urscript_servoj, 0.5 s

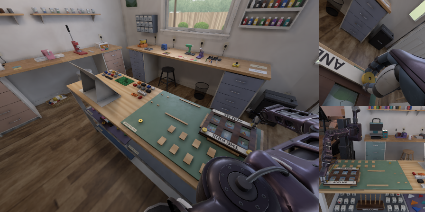R joints 83 117 -116 64 76 -33 52, 72 -763 56, 0 0 -100, 6 -100 0, 18, tips 11 24 104, 21 54 105, 6 55 105, -8 36 47, -18 35 43. Torso joints 636. Base. Camera 114 -58 566, 59 -48 -65, -63 -77 0
servoj([1.4516, 2.0426, -2.0295, 1.1252, 1.3270, -0.5786, 0.8998])
rq_move(198)
set_thumb([0.011, 0.024, 0.104])
set_index([0.021, 0.054, 0.105])
set_middle([0.006, 0.055, 0.105])
set_ring([-0.008, 0.036, 0.047])
set_little([-0.018, 0.035, 0.043])
set_torso([0.636])
set_base([0.000, 0.000, 0.0000])

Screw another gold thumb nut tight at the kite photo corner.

servoj([1.3763, 1.9015, -1.9864, 1.0727, 1.1975, -0.9484, 1.5792])
rq_move(246)
set_thumb([0.022, 0.057, 0.088])
set_index([0.017, 0.036, 0.098])
set_middle([0.005, 0.038, 0.097])
set_base([0.000, 0.000, -0.0001])
